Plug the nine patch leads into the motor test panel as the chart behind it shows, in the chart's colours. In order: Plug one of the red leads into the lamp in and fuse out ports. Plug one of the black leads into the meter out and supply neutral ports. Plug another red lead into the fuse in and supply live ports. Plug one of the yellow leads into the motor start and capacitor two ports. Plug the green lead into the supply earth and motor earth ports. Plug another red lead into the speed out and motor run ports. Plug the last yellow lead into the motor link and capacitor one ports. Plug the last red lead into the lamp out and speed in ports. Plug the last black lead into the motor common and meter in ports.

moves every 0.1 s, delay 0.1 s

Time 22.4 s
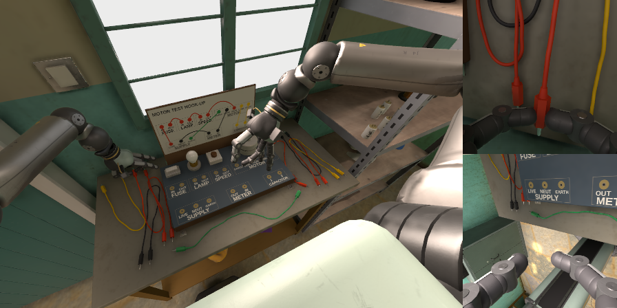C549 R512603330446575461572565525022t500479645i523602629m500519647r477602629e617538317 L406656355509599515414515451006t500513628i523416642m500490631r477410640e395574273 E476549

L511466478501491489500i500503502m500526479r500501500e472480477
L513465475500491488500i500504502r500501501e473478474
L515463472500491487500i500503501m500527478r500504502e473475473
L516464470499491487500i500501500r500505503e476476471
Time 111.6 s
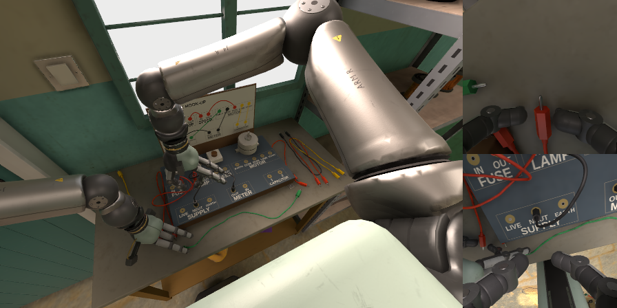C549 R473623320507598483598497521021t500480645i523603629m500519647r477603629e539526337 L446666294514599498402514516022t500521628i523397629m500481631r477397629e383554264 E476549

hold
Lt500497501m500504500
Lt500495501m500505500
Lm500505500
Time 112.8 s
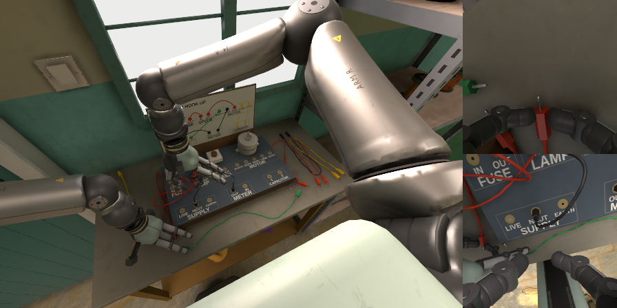C549 R473623320507598483598497521021t500480645i523603629m500519647r477603629e538527337 L445666294514599498402514516009t500516629i523399631m500489630r477400631e382554264 E476549

L501495499t500496499i500506505m500505498r500506505
L501493500i500506505m500505498r500506505
L500491500i500506504r500507505
L500490499t500496498m500506497
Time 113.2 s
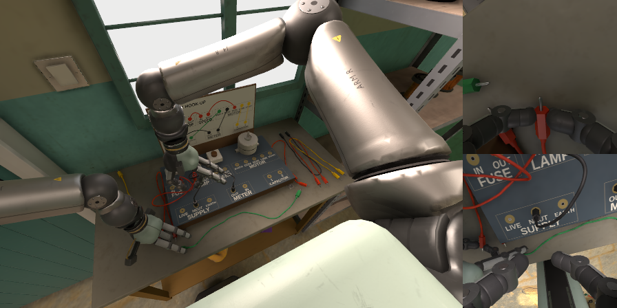C549 R473623320507598483598497521021t500480645i523603629m500519647r477603629e538527337 L446665294514599498402514516008t500515629i523406637m500489630r477406637e382553264 E476549

L501488499i500502502r500503502
L501490499i500505503r500503502
hold
hold
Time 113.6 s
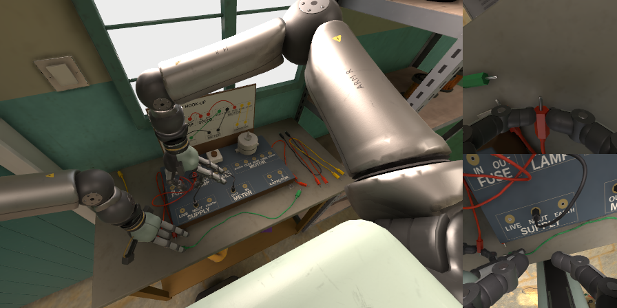C549 R473623320507598483598497521021t500480645i523603629m500519647r477603629e538527337 L445661294514599498402514516007t500514629i523411640m500489630r477411640e382550263 E476549

Li500503502
hold
R500497502498501503500 L501493500t500492496i500500499m500513493r500498498
R498493507493503508500 L501483501t500491495i500496498m500515491r500497498
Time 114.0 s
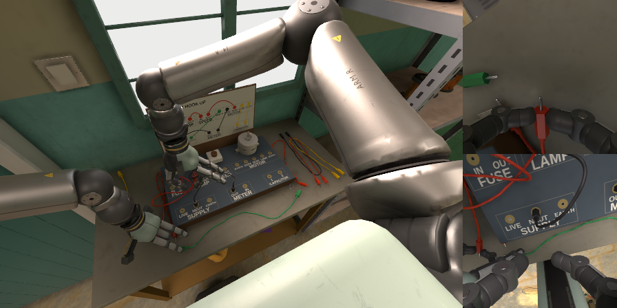C549 R473623320507598482598497521021t500480645i523603629m500519647r477603629e538527337 L445660294514599498402514516007t500514629i523416643m500490630r477413641e382550263 E476549

R497488513489505511500 L501477503500503497500t500490495i500496497m500515491
R495485517488505512500 L502478505501509493500t500490494i500498499m500516490r500500499
R492482520489505512500 L502478507501513489500i500495496m500517489r500500499
R490481522489505512500 L500478509502513488500t500489494i500493495r500501500e490491484
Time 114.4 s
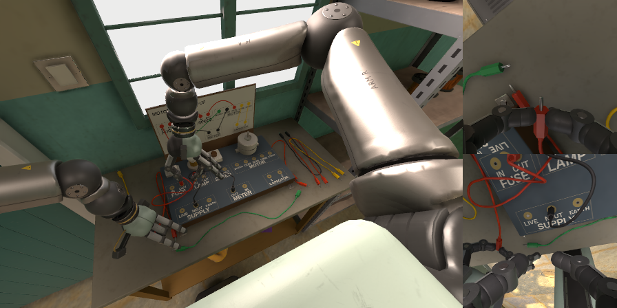C549 R469617328488593466598517512021t500480645i523603629m500519647r477603629e551531340 L446650296522597497406522526006t500514629i523415642m500490631r477412640e378545257 E476549

R489479523488505512500 L500477512503513487500t500489493m500518488r500502501e492490486
R489481522488504512500 L501477515503513488500e495494491
R490483520488504511500 L503478517503513488500t500488493i500496497m500520487r500503502e498497496
R490486518488505511500 L503478519504513488500
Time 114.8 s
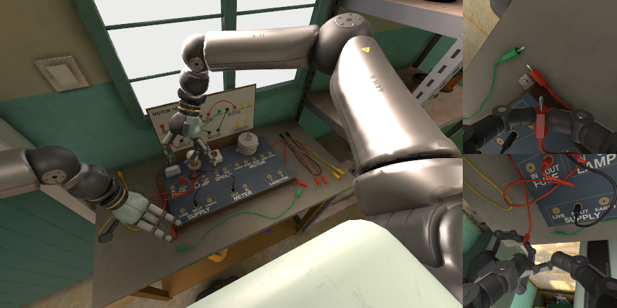C549 R465610336472584454594533502021t500480645i523603629m500519647r477603629e556533341 L446642302537593495417535543006t500514629i523411640m500490631r477414641e376543253 E476549

R489490513488505512500 L502479521505513487500t500487492i500497498m500521485r500502501
R489497506488505512500 L502481521506512487500m500522484r500502501
R493500502491504509500 L503482521506512488500
R497500500 L503482523507512488500t500486491i500498499m500523483r500502501
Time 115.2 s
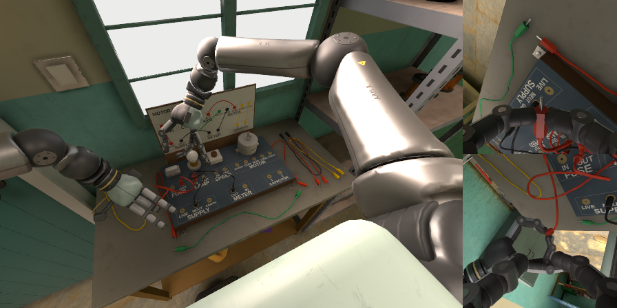C549 R460607341455569443587547488021t500480645i523603629m500519647r477603629e559541342 L447634310553585493434546560006t500514629i523410639m500490631r477416642e375542252 E476549

L503484523507511487500
R500499498500500500500 L503486522507511487500t500485490i500501500m500524481r500503502
L503487520508510487500
L502488520509509487500i500502501m500525480r500503501
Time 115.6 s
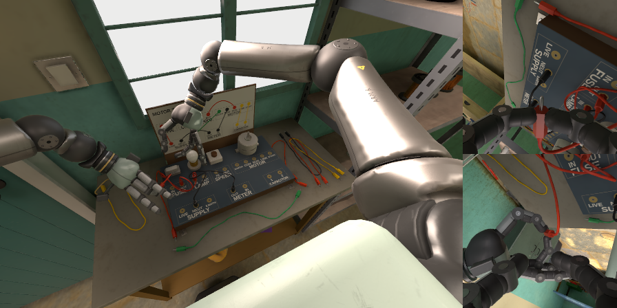C549 R459606341453566442586549487021t500480645i523603629m500519647r477603629e560544342 L449627321566574491455549575006t500513629i523410639m500490631r477418643e378543256 E476549

L502490518509509487500t500484489i500506503m500526479r500503501
L502491516509509488500i500507504
L502493515510509487500
L502494513510508487500i500506503r500501501
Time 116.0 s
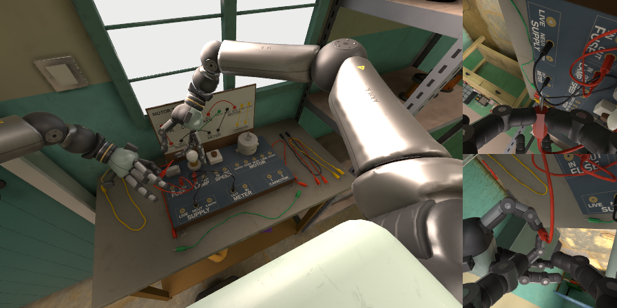C549 R459606341453567442586549487021t500480645i523603629m500519647r477603629e560544342 L450622329578561490476545586006t500513629i523416642m500490631r477421644e380546260 E476549

L502495511510507487500
L502495509511507487500
L501496506509505490500i500503501
L500498502504502495500
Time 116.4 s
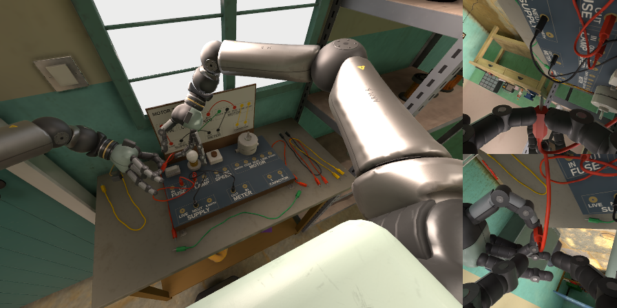C549 R459606341453567442586549487021t500480645i523603629m500519647r477603629e560544342 L451620334587547488494534594006t500513629i523421645m500490631r477422645e382551263 E476549

L501499499
hold
hold
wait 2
R497505490506499501500
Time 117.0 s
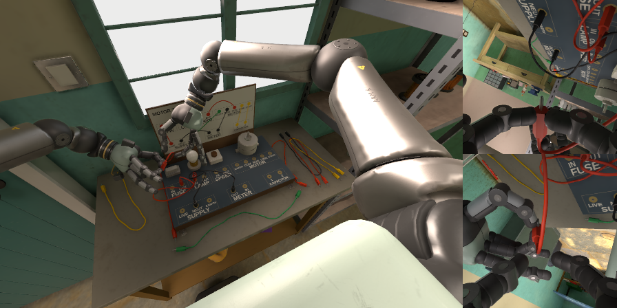C549 R459606341453566442586549487021t500480645i523603629m500519647r477603629e560544342 L451620334588545488495533594006t500513629i523423645m500490631r477422645e382553264 E476549

R492511483511498502500
R490514485508498502500
R490515493
R492514497501500500500
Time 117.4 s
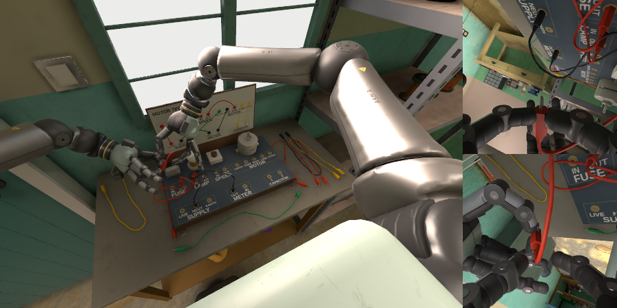C549 R456611337453571448585551494021t500480645i523603629m500519647r477603629e561545342 L451620334588545489495533594006t500513629i523423645m500490631r477422645e382553264 E476549

R494510497
R497504497
hold
hold
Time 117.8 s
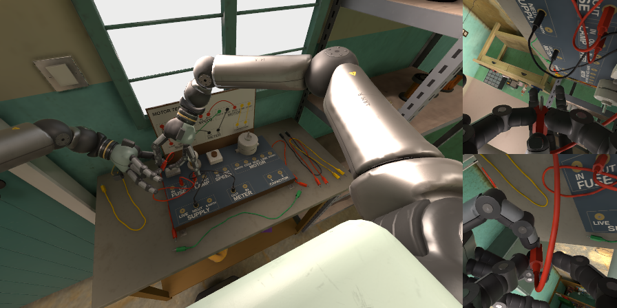C549 R453615336453572448586551494021t500480645i523603629m500519647r477603629e558547342 L451620334588545488495533594006t500513629i523423645m500490631r477422645e382552263 E476549

Rt500502500m500498500
Rt500505500m500495500
Rt500505500m500495500
Rt500505500m500495500
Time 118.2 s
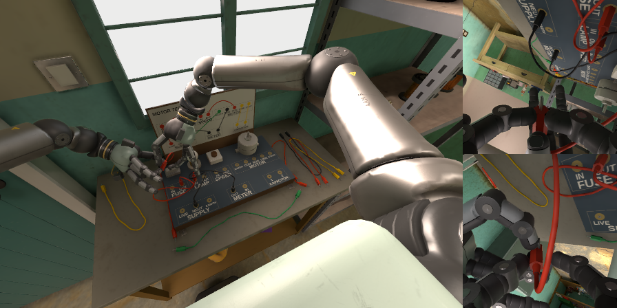C549 R453615336453572448586552494016t500482645i523603629m500516647r477603629e558547343 L451620334588545489495533594006t500513629i523423645m500490631r477422645e382553264 E476549

Rt500499500m500494500
Rt500499500m500494500
Rm500494500
Rm500497500 Lt500485491m500526478
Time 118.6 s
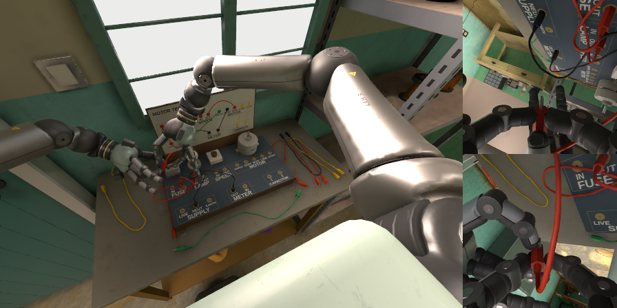C549 R453615336453572448586552494011t500482645i523603629m500511647r477603629e558547343 L451620334588545488495533594005t500513628i523423645m500490631r477422645e382553264 E476549

Rt500512495i500497502m500485492r500498502
Rt500523490i500494505m500471482r500495504
Rt500530484i500494505m500462472r500494505
Ri500494505r500494505
Ri500494505m500462473r500494505
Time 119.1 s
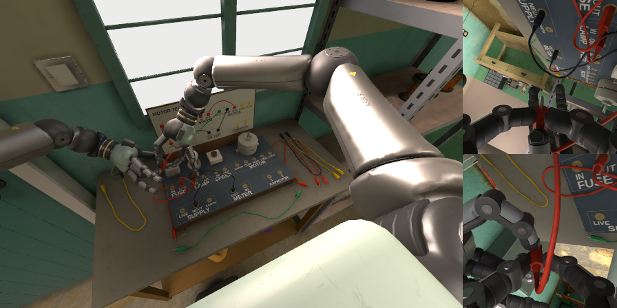C549 R453615336453572448586551494005t500485645i523598633m500508646r477599632e558547343 L451620334588545489495533594005t500513629i523423645m500490631r477422645e382552264 E476549

Ri500493505r500493505
Ri500493504m500462472r500493505
Ri500493504r500493504
Ri500493504r500493504
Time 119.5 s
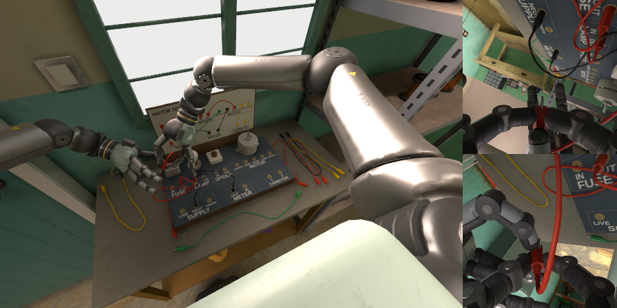C549 R453615336453572448586551494005t500485644i523590639m500508646r477591638e558547343 L451620334588545489495533594005t500513629i523423645m500490631r477422645e382552264 E476549

Ri500493504r500493504
R501498499i500493504r500493504
Ri500493503r500493503
hold
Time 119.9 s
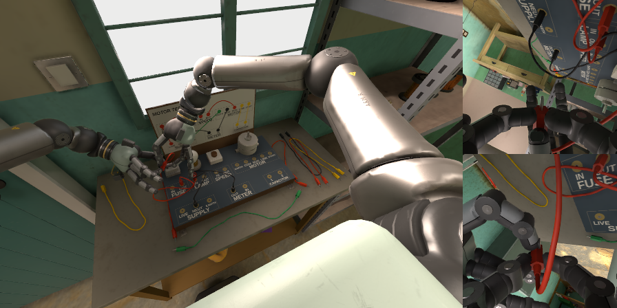C549 R453615336453572448586551494005t500485644i523582643m500508646r477583643e558547343 L451620334588545489495533594005t500513629i523423645m500490631r477422645e382552264 E476549

hold
Lt500492496m500515490
Lt500500501m500501500
Lt500501500m500499500
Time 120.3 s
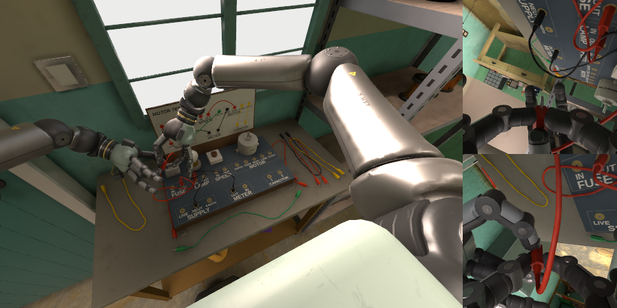C549 R453615336453572448586551494005t500485644i523577645m500508646r477578645e558547343 L451620334588545489495533594006t500513629i523423645m500490631r477422645e382552264 E476549

hold
Lt500501500m500499500
Lt500502500m500499500
Lt500506500i500498499m500495500r500498499
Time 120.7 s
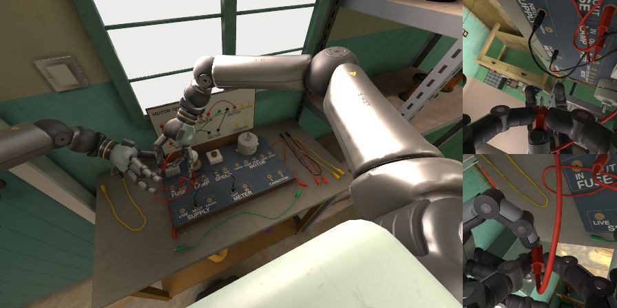C549 R453615336453572448586551494005t500485644i523577645m500508646r477578645e558547343 L451620334588545489495533594008t500515629i523423645m500488631r477422645e382552264 E476549

Lt500510500i500488494m500490499r500487493
Lt500506500i500486492r500485491
Lt500502500i500486492m500496500r500485491
Li500487491r500487491
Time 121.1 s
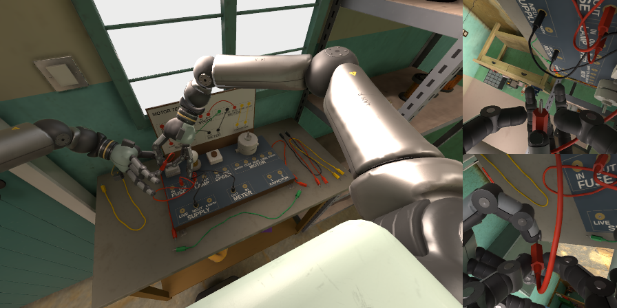C549 R453615336453572448585552494005t500485644i523577645m500508646r477578645e558547343 L451620334588545489495533594024t500522629i523412640m500480630r477410639e382553264 E476549

Li500490493m500501500r500490492
Li500492493
R501499499 Li500495496r500497497
Lr500496496
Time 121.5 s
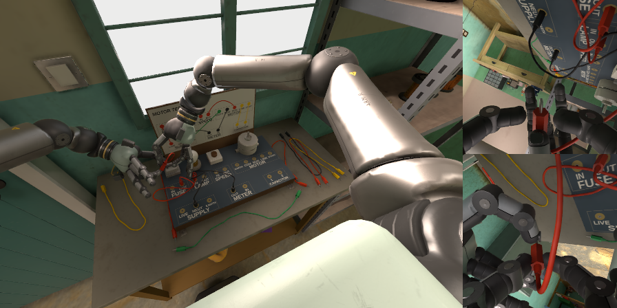C549 R453615336453572448585552494005t500485644i523577645m500508646r477578645e558547343 L451620334588545489495533594023t500521629i523400631m500480631r477401632e382553264 E476549

Lr500496496
hold
R503496501 L496500498
R506491505 L487503496
R508487508 L482505493498498503500
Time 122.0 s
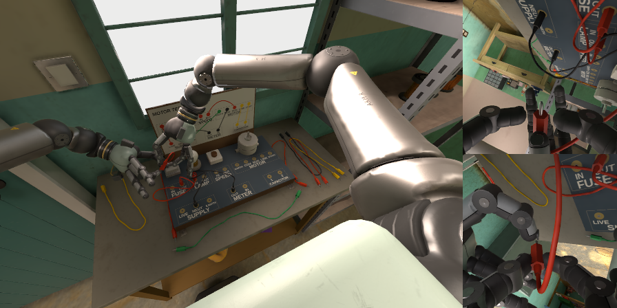C549 R454613337453572448585552494005t500485644i523577645m500508646r477578645e559546342 L448621334588545489495533594023t500521629i523398630m500480631r477401633e382552263 E476549

R509487507 L483505491493495508500
R507490505 L488503488490493512500
L492503485489492513500
L497503481489492513500
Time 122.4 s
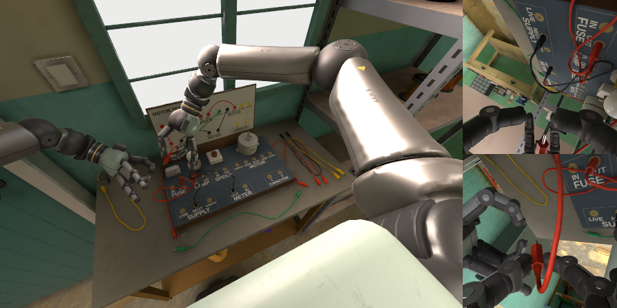C549 R457610340453572448585552494005t500485644i523577645m500508646r477578645e561544342 L442623329582557490481543588023t500521629i523398630m500480631r477401633e379548259 E476549

L504501478489491513500e495487489
L510501477490491513500e494487489
L513503477490490513500
L514505477491490513500
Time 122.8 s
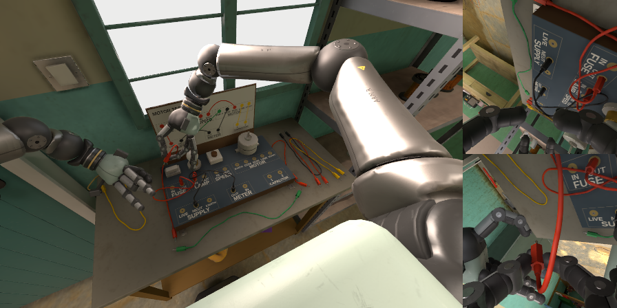C549 R457609340453572448586551494005t500485644i523577645m500508646r477578645e561544342 L444624321573568491463549579023t500521629i523398630m500480631r477401633e377543255 E476549

R501499499 L514507478492489513500
L513510480492489513500
L512512481492489512500
L512515482492488512500
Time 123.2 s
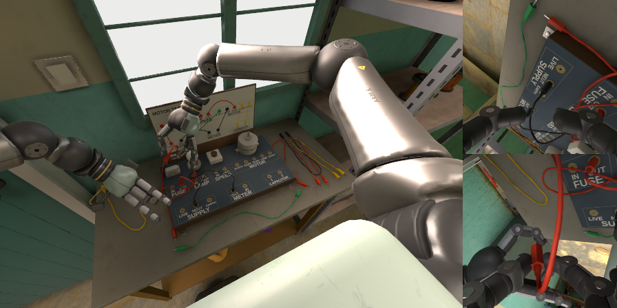C549 R457609340453572448586551494005t500485644i523577645m500508646r477578645e561544342 L449628313559580493441549564023t500521629i523398630m500480631r477401633e375542251 E476549

L511516482493487512500
L511517483494487512500
L510517484495487512500
L510519486495486512500
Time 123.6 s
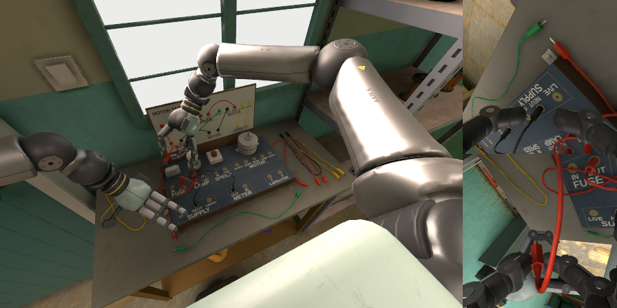C549 R457609340453572448586551494005t500485644i523577645m500508646r477578645e561544342 L453636305545589495422542546023t500521629i523398630m500480631r477401633e376542253 E476549

L508520487496486512500e511501517
L507520489496486512500
L506519491497486512500
L505519492497486512500
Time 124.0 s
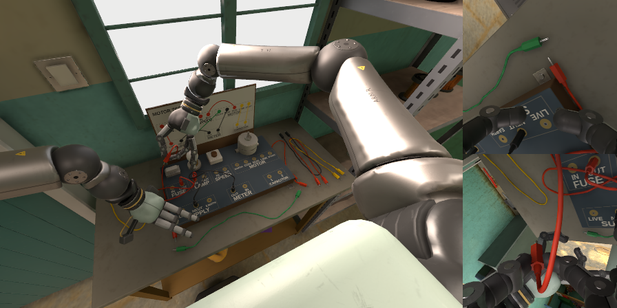C549 R457610340453572448586551494005t500485644i523577645m500508646r477578645e560544342 L456645301530595497408529526023t500521629i523398630m500480631r477401633e380544260 E476549

L504517494498485512500
L504516495499485512500
L503515496499485512500
L502515497500489509500
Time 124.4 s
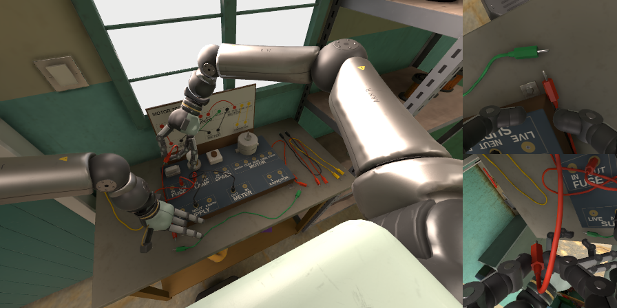C549 R457610340453572448586551494005t500485644i523577645m500508646r477578645e560544342 L457653299513599500401513504023t500521629i523398630m500480631r477401633e388546269 E476549

L501518498500495504500
L500515498
L500508498
hold
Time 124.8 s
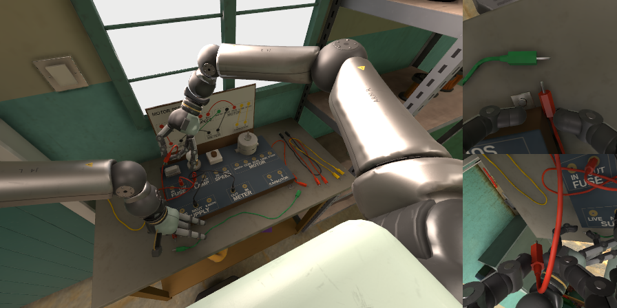C549 R457610340453572448585552494005t500485644i523577645m500508646r477578645e560544342 L457659298507600500400507496023t500521629i523398630m500480631r477401633e393551274 E476549

hold
hold
L500505499
L499511499
L499513498e502506502
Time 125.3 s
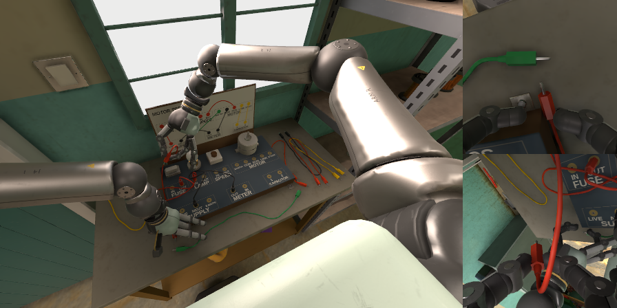C549 R457610340453572448585552494005t500485644i523577645m500508646r477578645e560544342 L457661298507600500400507497023t500521629i523398630m500480631r477401633e393552275 E476549

L499511498
L500509499
L500507499
L500503499
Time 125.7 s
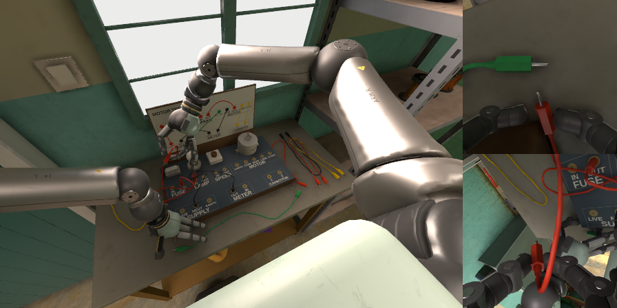C549 R457610340453572448585552494005t500485644i523577645m500508646r477578645e560544342 L457666298507600500400507497023t500521629i523398630m500480631r477401633e394555275 E476549

hold
Lt500498500m500501501
Lt500495500m500504501
hold
Lt500496500m500505500
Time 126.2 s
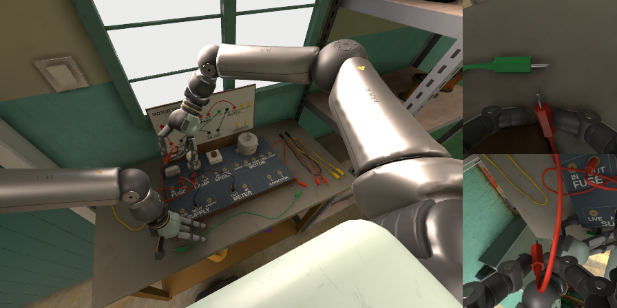C549 R457610340453572448585552494005t500485644i523577645m500508646r477578645e560544342 L457667298507600500400507497018t500519629i523398630m500483631r477401633e394555275 E476549

Lt500502500m500505500
Lm500505500
Lm500505500
Lm500505500
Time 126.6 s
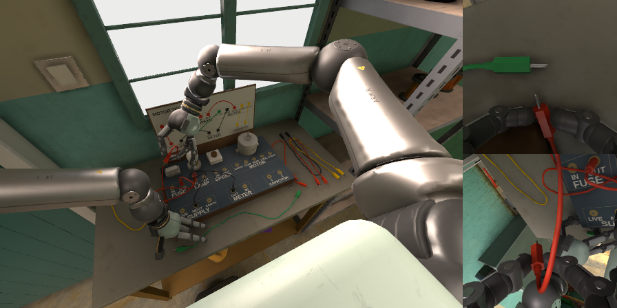C549 R457610340453572448585552494005t500485644i523577645m500508646r477578645e560544342 L457667298507600500400507497013t500519629i523398630m500488631r477401633e394555275 E476549

Lm500505500
Lt500497499m500502498r500496497
Lt500495498i500503503m500504497r500499499
Li500506505r500502502
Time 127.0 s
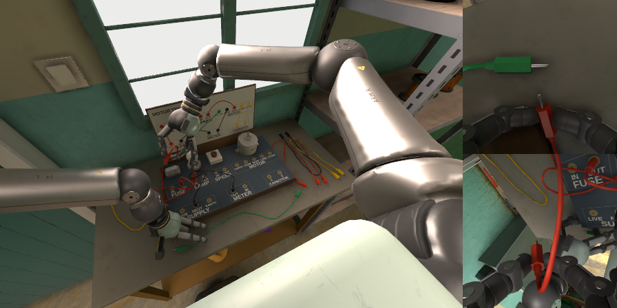C549 R457610340453572448585552494005t500485644i523577645m500508646r477578645e560544342 L457667298507600500400507497010t500519629i523398630m500491630r477400631e394555275 E476549

Lt500495498i500506505m500505497r500505504
L500497499i500506505m500505498r500506505
L501493499i500506504r500505504
L501491499r500504503
